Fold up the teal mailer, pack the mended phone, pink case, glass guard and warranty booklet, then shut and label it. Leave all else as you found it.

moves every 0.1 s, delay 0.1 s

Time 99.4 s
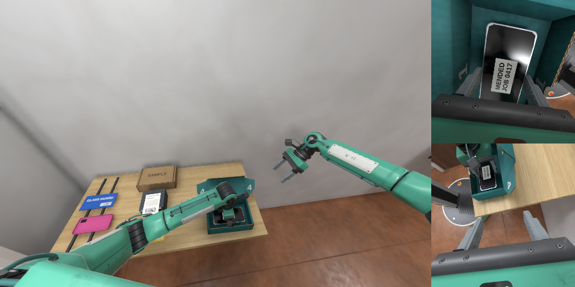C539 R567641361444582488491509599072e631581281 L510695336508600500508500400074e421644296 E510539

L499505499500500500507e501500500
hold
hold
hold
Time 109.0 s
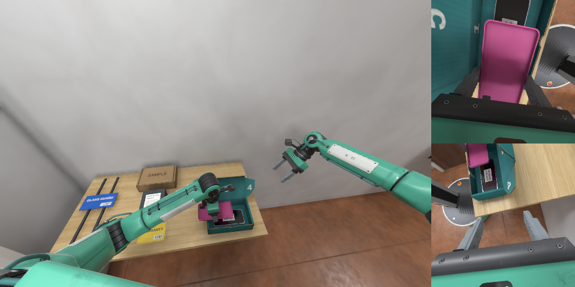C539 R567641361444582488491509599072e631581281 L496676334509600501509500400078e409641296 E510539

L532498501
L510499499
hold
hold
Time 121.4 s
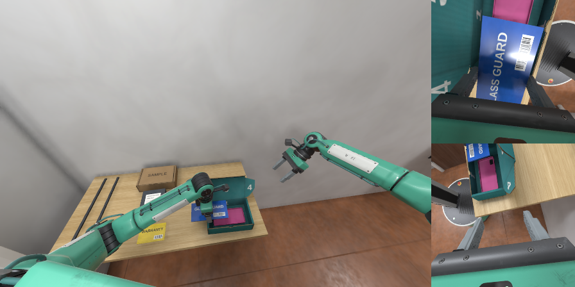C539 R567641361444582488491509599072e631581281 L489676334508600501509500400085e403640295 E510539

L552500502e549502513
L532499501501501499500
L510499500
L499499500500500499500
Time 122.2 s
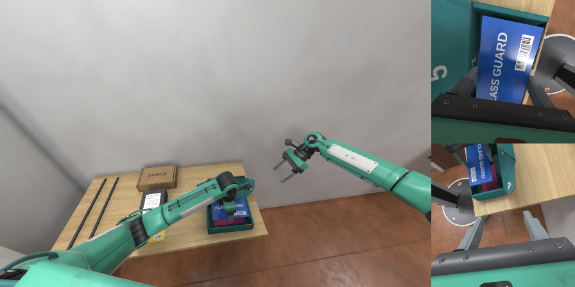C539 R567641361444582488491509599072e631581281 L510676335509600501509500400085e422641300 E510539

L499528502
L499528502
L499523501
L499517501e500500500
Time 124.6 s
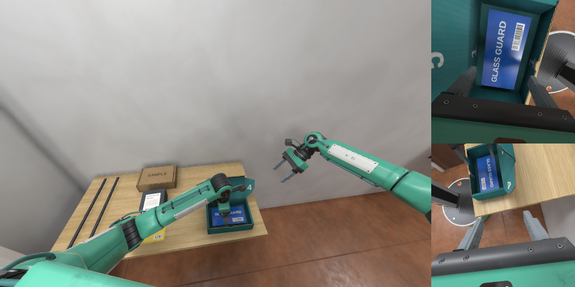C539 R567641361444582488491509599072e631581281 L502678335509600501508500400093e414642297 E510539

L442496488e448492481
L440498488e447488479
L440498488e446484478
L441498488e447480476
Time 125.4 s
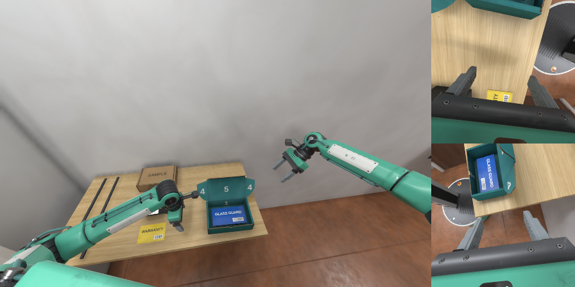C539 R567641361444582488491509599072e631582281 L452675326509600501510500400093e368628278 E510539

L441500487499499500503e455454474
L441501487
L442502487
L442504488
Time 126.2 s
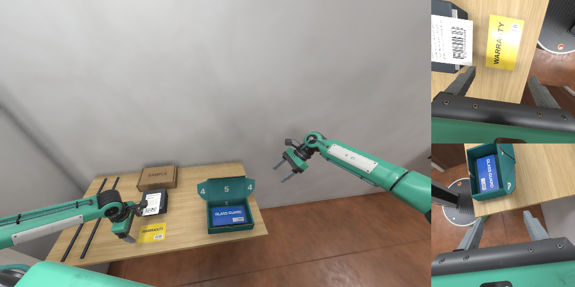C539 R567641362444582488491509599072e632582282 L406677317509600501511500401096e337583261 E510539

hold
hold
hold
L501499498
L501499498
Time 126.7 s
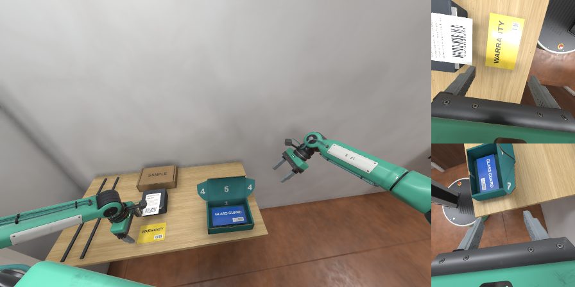C539 R567641362444582488491509599072e632582281 L405677317509600501511500401096e337583261 E510539

L501499498
hold
hold
L493513494
L487526492500499500500
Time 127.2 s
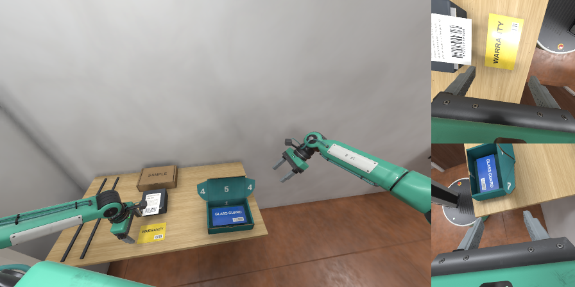C539 R567641362444582488491509599072e632582281 L406677317509600501511500401096e337583261 E510539

L492532497
L499532504
L503530506
L504526505
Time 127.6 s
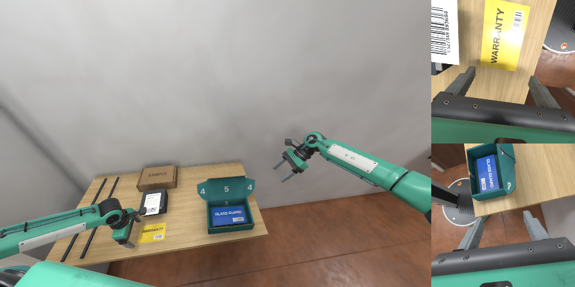C539 R567641362444582488491509599072e632582281 L402690316509600501512500401096e339591259 E510539

L504519504
L502513502
L501506499
hold
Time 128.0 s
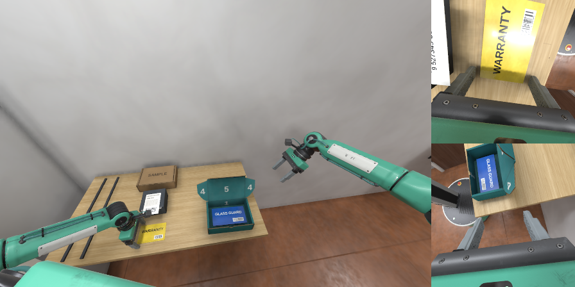C539 R567641362444582488491509599072e632582281 L403699318509600501512500401097e342601258 E510539

hold
hold
L501502499501500499481
L501501499
hold
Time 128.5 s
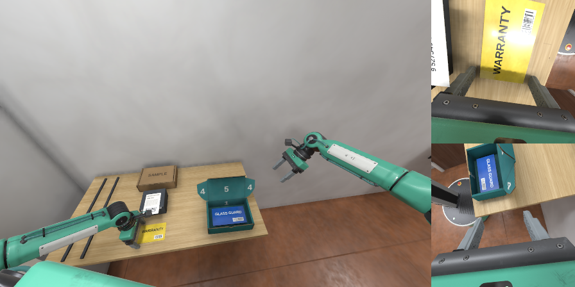C539 R567641362444582488491509599072e631582282 L403699318509600500512499401096e342601258 E510539

hold
hold
hold
L499491498
L498481497
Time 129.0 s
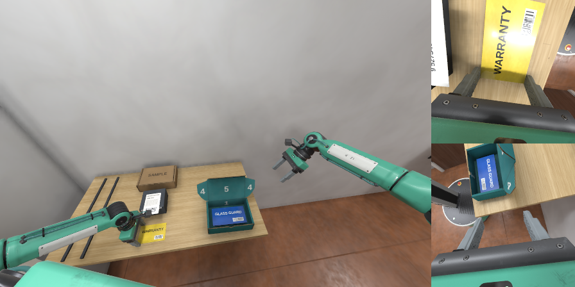C539 R567641362444582488491509599072e631582282 L403699318509600500512499401079e342601258 E510539

L498469496
L498462494
L501459494
L506462496
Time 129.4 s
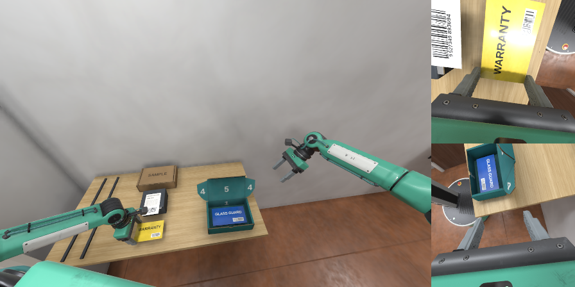C539 R567641362444582488491509599072e632582281 L403688317509600501512500401079e338589259 E510539

L518471500
L532482504e510530506
L546492508e521558509
L555497511500501500500e531570515
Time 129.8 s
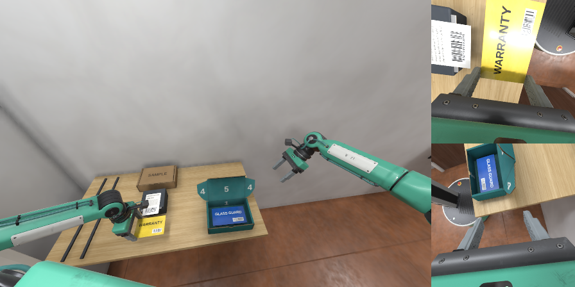C539 R567641362444582488491509599072e632582281 L410675317509600501512500401079e338587261 E510539

L559499511e539569521
L558499511e543561525
L558500511e546552528
L557500511501501500500
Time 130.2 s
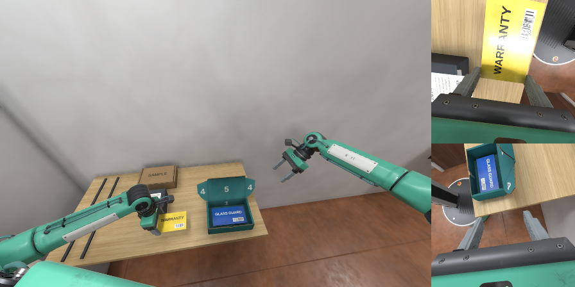C539 R567641362444582488491509599072e632582281 L435675322509600501511500401079e353615269 E510539

L556499510
L555500510
L555500510
L554500510500501500500e551521528
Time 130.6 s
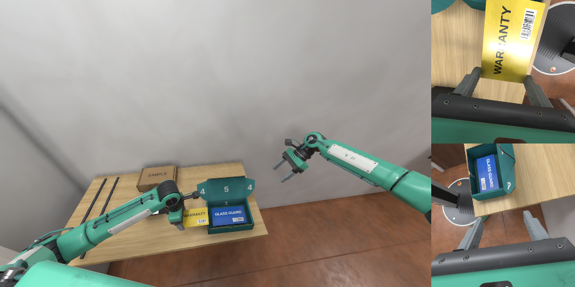C539 R567641361444582488491509599072e631582281 L459675326509600501510500401079e374632280 E510539

L553500510e551515527
L553500511e551512524
L554500510e552509522
L550499509
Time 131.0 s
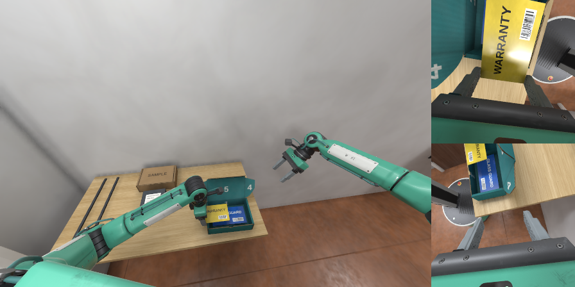C539 R567641361444582488491509599072e631581281 L483676331508600501509500400079e397640291 E510539

L531499506501501499500
hold
hold
hold
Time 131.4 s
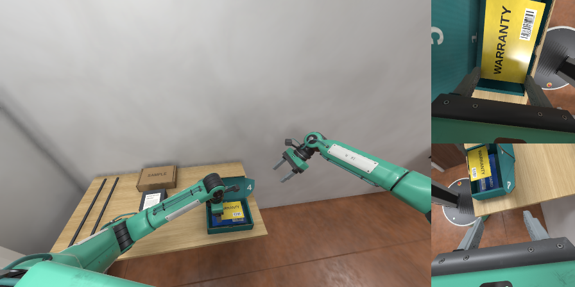C539 R567641361444582488491509599072e631581281 L497676334508600501508500400079e409642296 E510539

hold
hold
L499499500
hold
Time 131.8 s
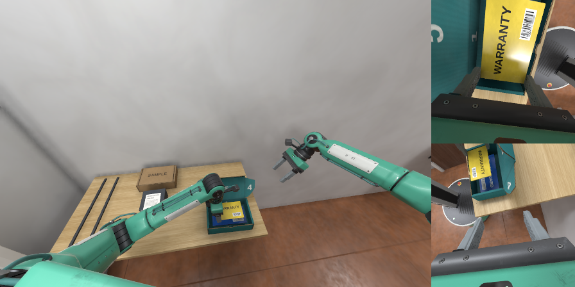C539 R567641361444582488491509599072e631581281 L497676334509600501508500400079e409642296 E510539

L498499500
hold
hold
hold
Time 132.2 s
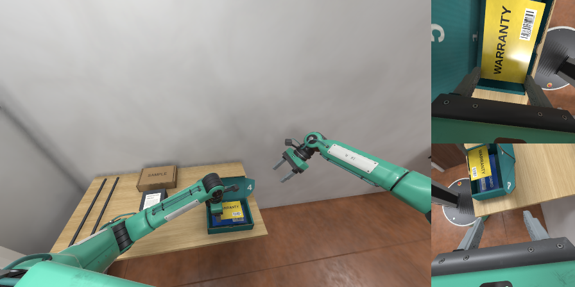C539 R567641361444582488491509599072e631581281 L497676334509600501508500400079e409642296 E510539

L499511501
L499523502
L499527502
L499524502500500500500
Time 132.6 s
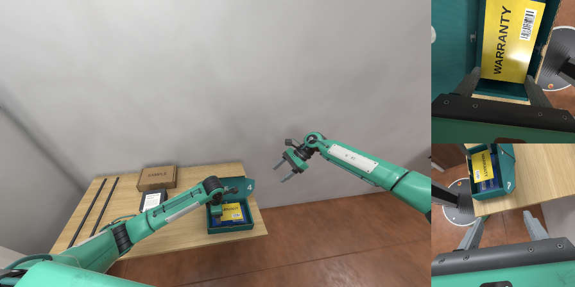C539 R567641361444582488491509599072e631581281 L497683335509600501508500400079e409642294 E510539

L499519501
L500514500e501500500
L500510500
L499507500500500500508
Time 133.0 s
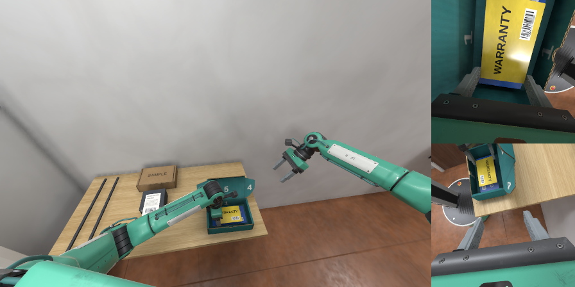C539 R567641361444582488491509599072e631581281 L497691335509600501508500400079e409644293 E510539

L499504499
hold
hold
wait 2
L499482498
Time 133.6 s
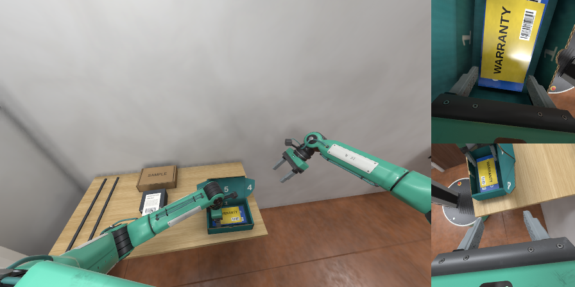C539 R567641361444582488491509599072e631581281 L497692336509600501508500400087e410644292 E510539

L497465497
L491461497500500498500
L482467497500500497497e481492503
L469474496500499495500e467491496
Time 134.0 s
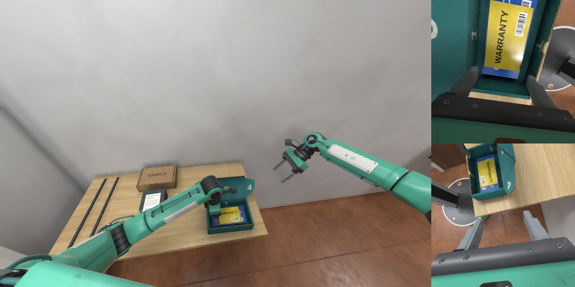C539 R567641361444582488491509599072e631581281 L494679335511599501508500400087e408642294 E510539

R496500499 L459479496499499493497
R483507502 L453483496499500492500
R470515505500500500497 L452484498499500491496
R464519507 L456485504499500490500
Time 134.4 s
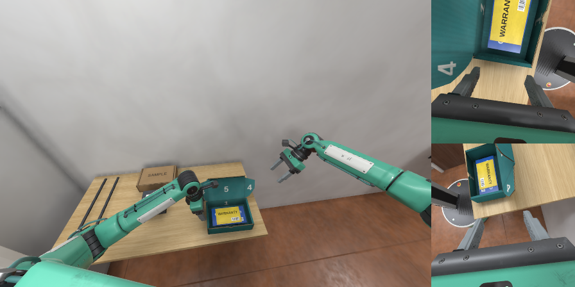C539 R563643362444582488491509599070e630582282 L477670334521598500509498400077e390638289 E510539

R465520506 L463485512499500488495
R469522503 L474485523499500486500e474484492
R473523501501500500500 L484485533499499484490
R477524498 L491486541499499483500
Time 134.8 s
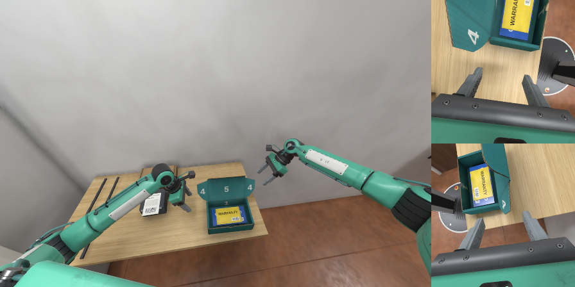C539 R549653365444582487491509599069e622588289 L463664342540592499509495401063e374631282 E510539

R480525496500500500497 L496489545499500484490
R483523495500500500497e488510506 L501496545499500489500
R483520493500500500496 L504503539500499494500
R486511490 L503504523
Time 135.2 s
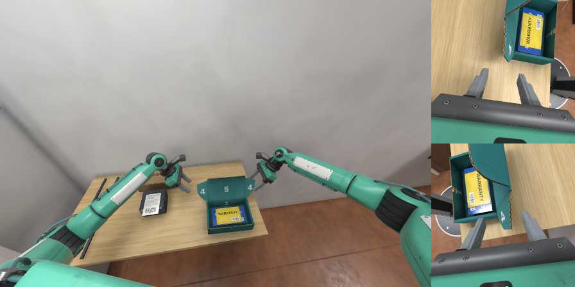C539 R540663364444582487491509599063e617593292 L462661361557582497508491401052e377630286 E510539

R487503487501500500479
R487499486
R485498487500500500481 L500498498
R481498491
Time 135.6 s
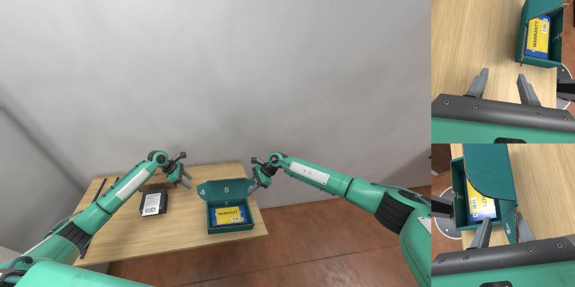C539 R534665359444582488491508599032e616595291 L462662365558581498509491401052e380631289 E510539

R479499494500500500490
R484499497
R492499498
hold
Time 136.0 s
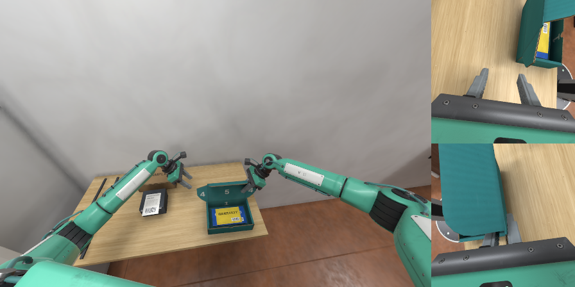C539 R526665357444582488491509599014e614595292 L462662365558581498509491401052e380631289 E510539

R500499498
R500499498500500500495
hold
hold
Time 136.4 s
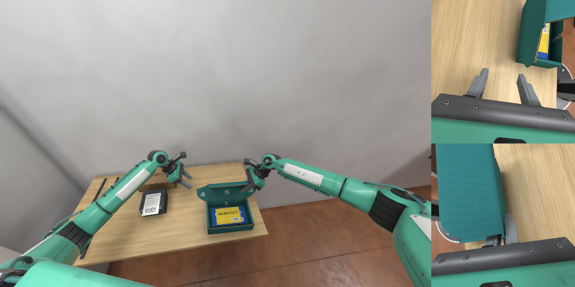C539 R526665357444582488491509599008e614595293 L462662365558582498509491401052e380631289 E510539

R500499499500500500492
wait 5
L501499499
hold
L501499498
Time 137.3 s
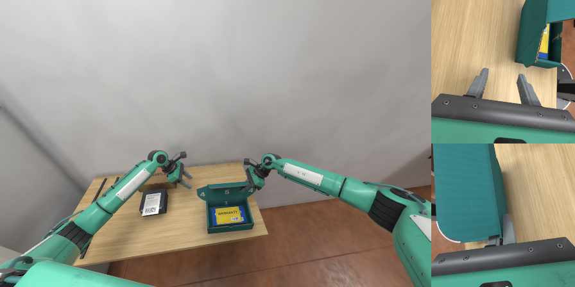C539 R526665357444582487491509599002e614595293 L463662365558582498509491401052e380631289 E510539

hold
hold
L511505499
L522511498
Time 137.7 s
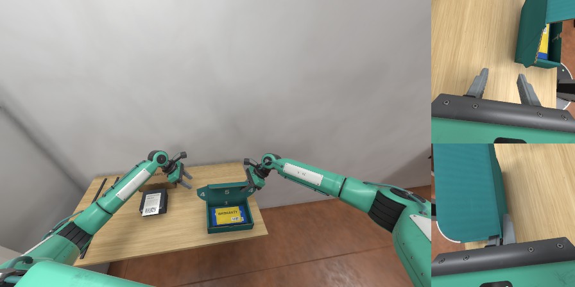C539 R526665357444582487491509599002e614595293 L463662365558582498509491401052e380631289 E510539

L523511493
L517506487
L511502481
L508499477
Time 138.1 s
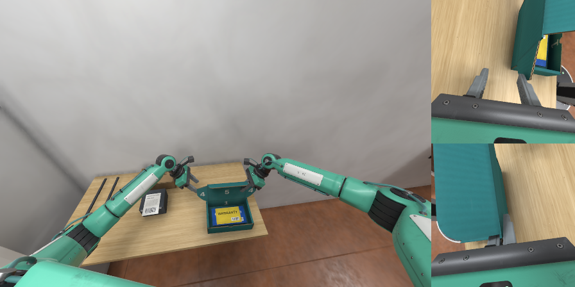C539 R526665357444582487491509599002e614595293 L472666361558582498509491401052e384634289 E510539

L510498477
L514497480
L519498485
L522498490
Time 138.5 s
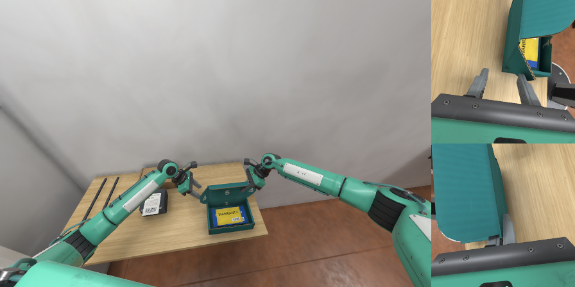C539 R526665357444582487490509599002e614595293 L476666353558582498509492401052e384636285 E510539

L524498495
L524499499
L520499502
L517499504500501500476
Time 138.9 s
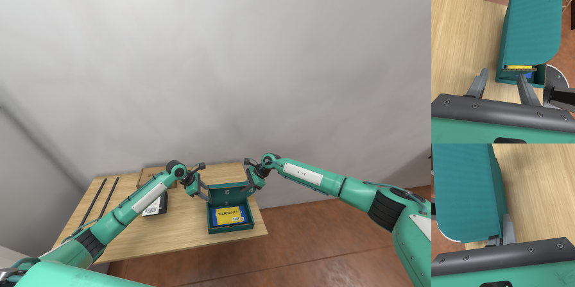C539 R526665357444582487491510599002e613595293 L486666351558582498509491401052e389639287 E510539

L514499504
L510499503500501499500
R500499498 L506499501
R503499498500499500516 L503499500500501500495
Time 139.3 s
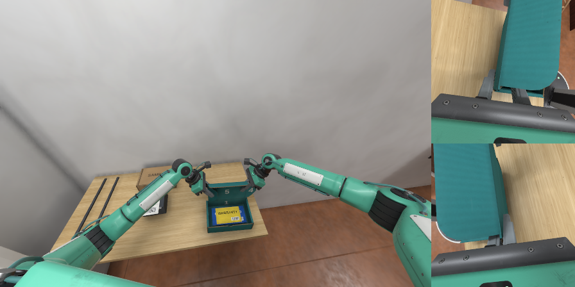C539 R526665357444582488492509599002e614595293 L491666353558582496507491401028e394639290 E510539

R513496500
R525493502501500500519 L501499500501500500495
R535491505501500500500
R540490506500500500505 L501499499500500500495
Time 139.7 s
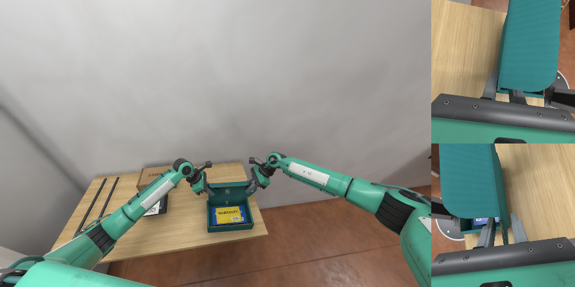C539 R533663358444582488492508599027e617594291 L491666353558582496506491401019e395639291 E510539

R541490508 L501499499
R538491510500500500512 L501499499500500500495
R528495516
R516500521500500500506
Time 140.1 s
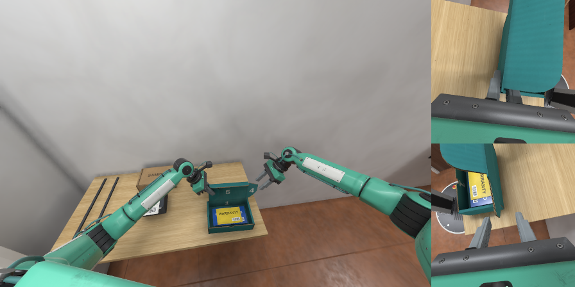C539 R550660362443582488492509599044e622592287 L492666353558582496506491401010e395639291 E510539

R501505522
R489509518 L499500499501500500495
R480513509 L499499499501500500495
R477513499
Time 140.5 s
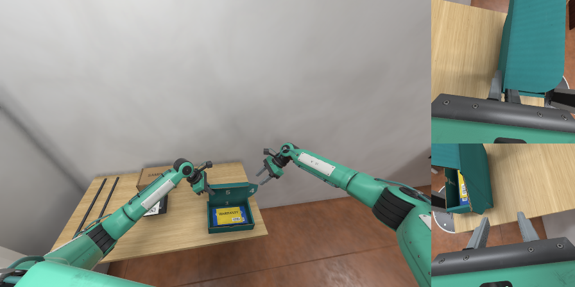C539 R550663371443581488492509599050e615593292 L492666353558582496505491401006e395639291 E510539

R485507486e500502499
R494500476
R498497472
R493497474500500500503
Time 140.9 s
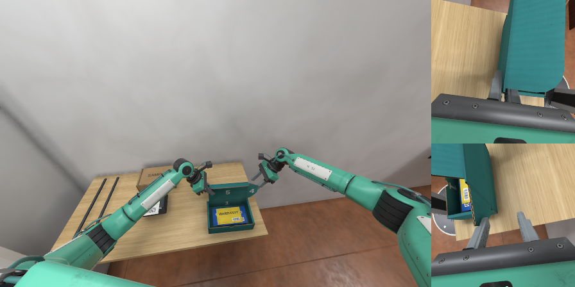C539 R544666365444582488492509599050e616594292 L492666353558582496505491401006e395639291 E510539

R486497478500499500503
R480497481
R477498486
R476499491
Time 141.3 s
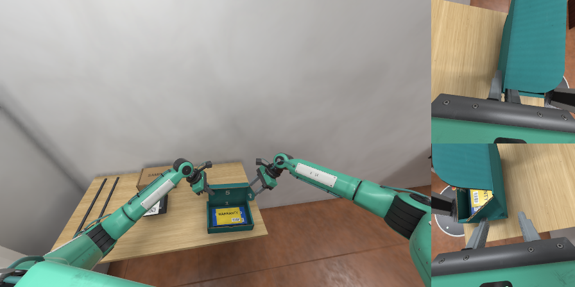C539 R538665357444582488491508599053e620594288 L491666353558582495505491401006e395639291 E510539

R477499497
R479499501499500501475
R482499502
R488500501500499500500
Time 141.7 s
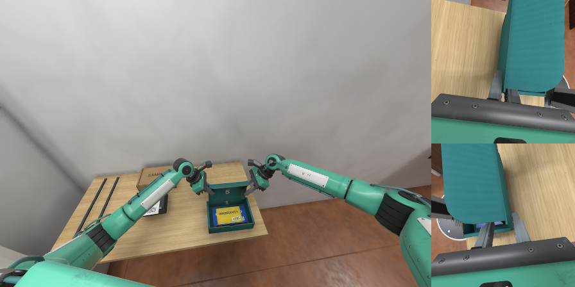C539 R529665356444582487490509599028e616595291 L491666353558582496506491401006e395639291 E510539

R492499499 L500499498500499500500
R496499499501499500491 L499499497500498500515
R498499500 L494499496500498500500
R499499500500500501490 L488499495500498500530
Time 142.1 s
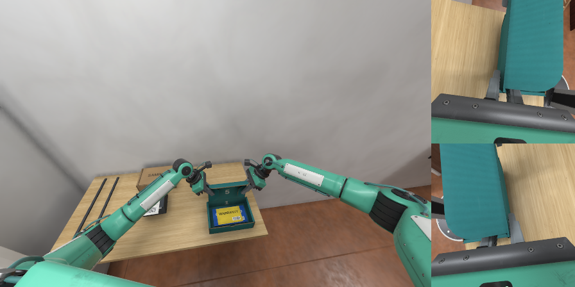C539 R526665356444582487489509599020e614595293 L491666352558582497507491401021e395640290 E510539

R499499499 L479499496
R499499499500500500497 L471500496501500500511
L466500497e474491490
L464500497
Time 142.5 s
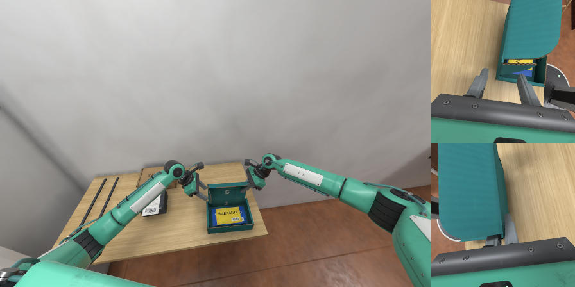C539 R526665356444581486489509599007e614596293 L481666351558582498509492401052e388638286 E510539

R501499498501501500500 L463499498
R503499498501502500517 L465500498
R508499498500502500500 L478499498
R514499498500502500523
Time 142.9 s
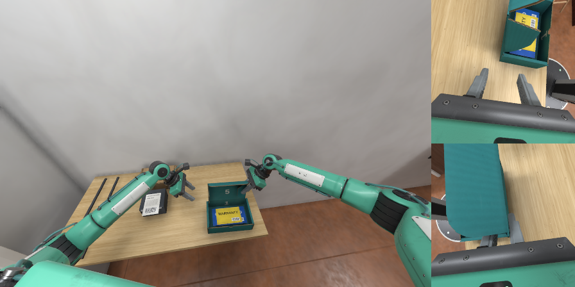C539 R527665356444582487490509599024e615596292 L466666351558582498509492401052e377634281 E510539

R522499499
R529499501500500500510
R534499503
R535499504e510495493
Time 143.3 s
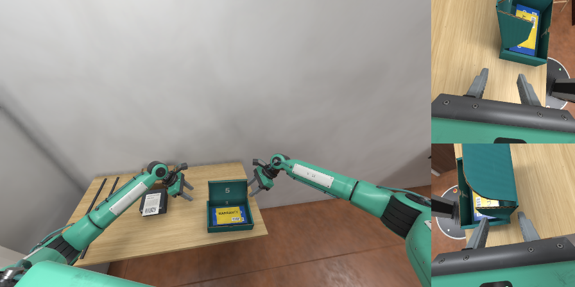C539 R537665356443582488491509599052e619595289 L465666351558582498509492401052e375633280 E510539

R537499505e509494494
R535499505
R522500503
R507500500
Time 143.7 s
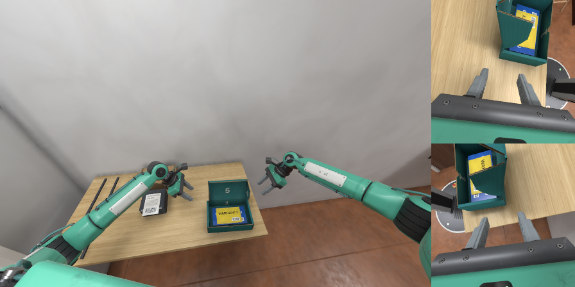C539 R552665359443582488491509599052e623593285 L465666351558582498509492401052e375633280 E510539

hold
hold
hold
R492513508503502505500 L508483504500501501500
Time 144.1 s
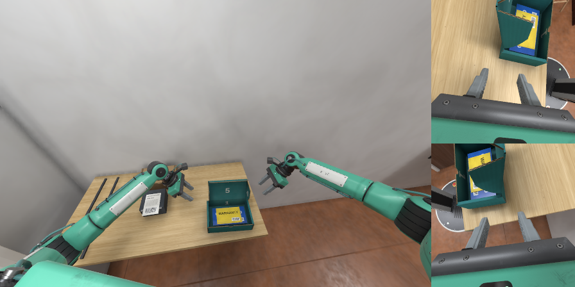C539 R553665359443582488491509599052e624593285 L465666351558582498509492401052e376633280 E510539

R483528517505503511468 L515466509500501502500
R477534516505502513500 L519460511501501502500
R475530511504502513460 L521462511501502503503
R471526503502502513473 L524466511501502503500
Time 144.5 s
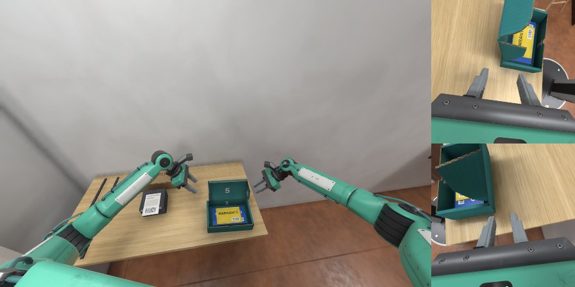C539 R545677365431573494493502600016e617602286 L471653355555583498507493401052e379632288 E510539

R468523497501501512500 L528470512501501504503
R467521493500500512500 L534476514502500504500
R469519492500500511500 L540482516503500505504
R472516492500501508500 L544486517503501506500
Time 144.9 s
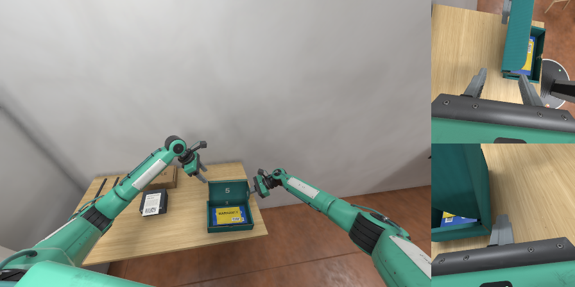C539 R532687364419559495494500600000e607615286 L485641361550586499506495400062e392629302 E510539

R477512493500501505500 L545487517502501506504
R486506494 L545489515502500505500
L544492513502500504504
L542496509502500503500
